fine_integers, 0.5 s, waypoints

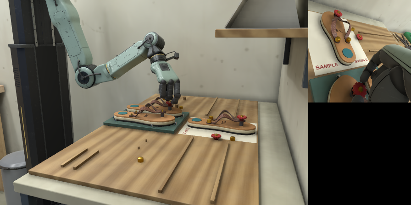R 593 135 75, 0 0 -100, 87 -50 0, 17, tips 22 31 128, 23 81 130, 8 54 76, -13 52 68. Base. Camera 1212 -689 343, -63 74 -25, 76 65 0
59333,13494,7526,-27152,-15717,-2,1726,2186,3094,12810,2329,8096,13031,797,5363,7639,-1332,5172,6805,0,0,0

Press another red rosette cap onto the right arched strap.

64914,11683,9529,-26168,-17333,-23,1857,2174,3079,12809,2229,8267,13000,796,5248,8884,-1326,4824,7808,-6,0,-6
